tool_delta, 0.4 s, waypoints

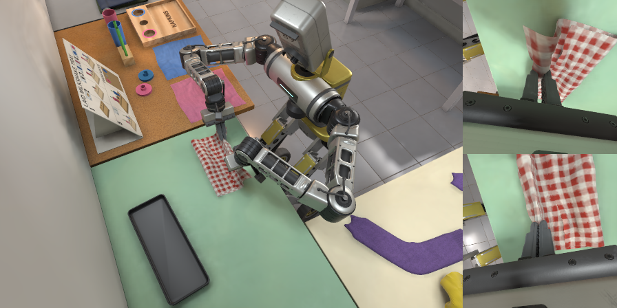R -44 964 722, 15 93 -33, -91 0 -41, 2. L 13 964 595, -14 93 33, -92 0 -40, 7. Base. Camera 1022, -1 83 55, 100 1 0

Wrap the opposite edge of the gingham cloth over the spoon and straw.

R507579476500500501498 L494580476501500499499 B500500500
